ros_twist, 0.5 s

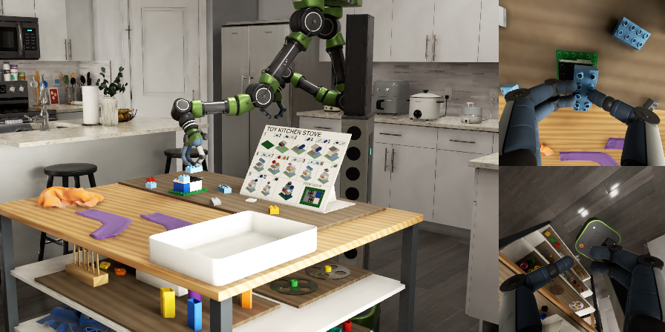R 346 -174 1108, 0 0 -100, -79 -62 0, 21, tips 0 -19 129, 12 18 131, -12 18 131. L 443 618 985, 0 -1 -100, -91 43 0, 14, tips 0 16 130, 12 -15 131, -12 -15 131. Base. Camera -530 2791 1410, 32 -93 -18, -95 -32 0

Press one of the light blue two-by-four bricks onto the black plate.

right_twist: {linear: {x: 0.000, y: 0.000, z: 0.000}, angular: {x: 0.00, y: 0.00, z: 0.00}}
right_gripper: {position: 0.021}
right_thumb: {thumb_x: 0.000, thumb_y: 0.000, thumb_z: 0.000}
right_index: {index_x: 0.000, index_y: 0.000, index_z: 0.000}
right_middle: {middle_x: 0.000, middle_y: 0.000, middle_z: 0.000}
left_twist: {linear: {x: -0.001, y: -0.001, z: 0.000}, angular: {x: 0.00, y: 0.00, z: 0.00}}
left_gripper: {position: 0.000}
left_thumb: {thumb_x: 0.000, thumb_y: 0.000, thumb_z: 0.000}
left_index: {index_x: 0.000, index_y: 0.000, index_z: 0.000}
left_middle: {middle_x: 0.000, middle_y: 0.000, middle_z: 0.000}
cmd_vel: {linear: {x: 0.000, y: 0.000}, angular: {z: 0.000}}
